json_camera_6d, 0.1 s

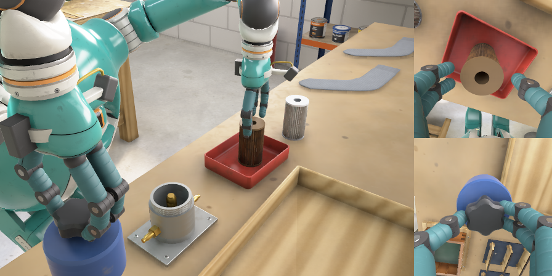R -139 79 407, 0 84 54, 90 23 -37, 37, tips 0 -28 145, 12 27 146, -12 27 146. L 99 -39 832, 1 84 54, -34 51 -79, 71, tips 0 45 145, 12 -43 146, -12 -44 146. Base. Camera 1365, -1 -84 -54
{"right": {"position": [-0.139, 0.079, 0.407], "rotation": [0.433, -0.486, 0.759, 0.901, 0.231, -0.367], "gripper": 0.037, "thumb": [0.000, -0.028, 0.145], "index": [0.012, 0.027, 0.146], "middle": [-0.012, 0.027, 0.146]}, "left": {"position": [0.099, -0.039, 0.832], "rotation": [0.942, 0.172, -0.289, -0.336, 0.512, -0.790], "gripper": 0.071, "thumb": [0.000, 0.045, 0.145], "index": [0.012, -0.043, 0.146], "middle": [-0.012, -0.044, 0.146]}, "base": [0.000, 0.000, 0.000]}

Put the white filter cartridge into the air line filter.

{"right": {"position": [-0.139, 0.078, 0.407], "rotation": [0.433, -0.485, 0.759, 0.901, 0.231, -0.366], "gripper": 0.023, "thumb": [0.000, 0.004, 0.132], "index": [0.012, 0.001, 0.137], "middle": [-0.012, 0.000, 0.136]}, "left": {"position": [0.109, -0.072, 0.823], "rotation": [0.942, 0.171, -0.289, -0.336, 0.512, -0.791], "gripper": 0.071, "thumb": [0.000, 0.045, 0.146], "index": [0.012, -0.044, 0.146], "middle": [-0.012, -0.044, 0.146]}, "base": [0.000, 0.000, 0.000]}
